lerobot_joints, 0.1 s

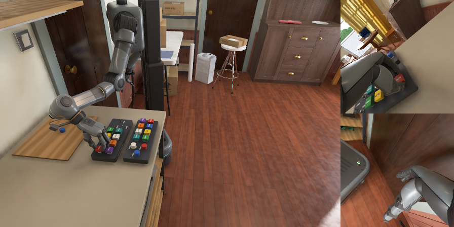R joints -59 14 0 98 45 -22 -40, 28 -368 568, -25 1 -97, 97 0 -25, 96, tips 17 -13 122, 29 106 123, 6 107 125, -18 107 121. L joints 19 18 43 71 -40 -107 99, 325 658 857, -6 5 -100, 85 -52 -8, 22, tips 17 -27 123, 25 -66 124, 6 -65 124, -13 -42 57. Torso joints 689. Base. Camera 271 1337 1468, -30 -76 -58, -93 36 1
{"right_j1.pos": -58.8, "right_j2.pos": 13.6, "right_j3.pos": 0.0, "right_j4.pos": 97.5, "right_j5.pos": 45.3, "right_j6.pos": -22.3, "right_j7.pos": -39.8, "right_grip.pos": 100, "right_thumb_x.pos": 16.8, "right_thumb_y.pos": -12.7, "right_thumb_z.pos": 121.9, "right_index_x.pos": 29.1, "right_index_y.pos": 106.0, "right_index_z.pos": 123.5, "right_middle_x.pos": 5.6, "right_middle_y.pos": 107.0, "right_middle_z.pos": 124.6, "right_ring_x.pos": -18.0, "right_ring_y.pos": 106.8, "right_ring_z.pos": 121.1, "left_j1.pos": 18.9, "left_j2.pos": 18.3, "left_j3.pos": 42.8, "left_j4.pos": 71.4, "left_j5.pos": -40.4, "left_j6.pos": -107.2, "left_j7.pos": 99.4, "left_grip.pos": 23, "left_thumb_x.pos": 17.1, "left_thumb_y.pos": -26.7, "left_thumb_z.pos": 123.4, "left_index_x.pos": 25.3, "left_index_y.pos": -66.3, "left_index_z.pos": 124.3, "left_middle_x.pos": 5.6, "left_middle_y.pos": -64.8, "left_middle_z.pos": 124.4, "left_ring_x.pos": -13.5, "left_ring_y.pos": -42.2, "left_ring_z.pos": 56.9, "t1.pos": 689.3, "forward.pos": 0.0, "left.pos": 0.0, "turn_left.pos": 0.0}

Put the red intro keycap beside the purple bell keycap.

{"right_j1.pos": -58.8, "right_j2.pos": 13.5, "right_j3.pos": 0.0, "right_j4.pos": 97.6, "right_j5.pos": 45.2, "right_j6.pos": -22.3, "right_j7.pos": -39.8, "right_grip.pos": 100, "right_thumb_x.pos": 16.8, "right_thumb_y.pos": -12.7, "right_thumb_z.pos": 121.9, "right_index_x.pos": 29.1, "right_index_y.pos": 105.9, "right_index_z.pos": 123.5, "right_middle_x.pos": 5.6, "right_middle_y.pos": 107.0, "right_middle_z.pos": 124.6, "right_ring_x.pos": -18.0, "right_ring_y.pos": 106.8, "right_ring_z.pos": 121.1, "left_j1.pos": 18.9, "left_j2.pos": 18.3, "left_j3.pos": 42.8, "left_j4.pos": 71.3, "left_j5.pos": -40.3, "left_j6.pos": -107.1, "left_j7.pos": 99.5, "left_grip.pos": 22, "left_thumb_x.pos": 17.1, "left_thumb_y.pos": -25.7, "left_thumb_z.pos": 123.4, "left_index_x.pos": 25.3, "left_index_y.pos": -67.3, "left_index_z.pos": 124.3, "left_middle_x.pos": 5.6, "left_middle_y.pos": -65.8, "left_middle_z.pos": 124.4, "left_ring_x.pos": -13.5, "left_ring_y.pos": -41.2, "left_ring_z.pos": 56.9, "t1.pos": 689.2, "forward.pos": 0.0, "left.pos": 0.0, "turn_left.pos": 0.0}
